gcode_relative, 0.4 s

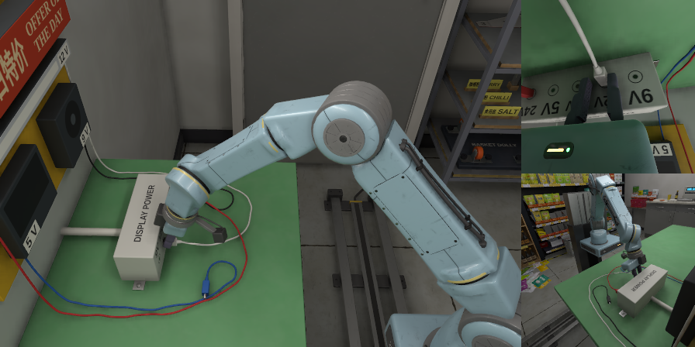R 645 -224 52, 35 0 -94, 0 100 1, 25. Camera 450 359 821, 0 -72 -70, -100 -2 1

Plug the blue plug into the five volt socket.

G91 G1 X-17.5 Y8.9 Z20.7 A0.0 B0.4 C4.5 S24.7
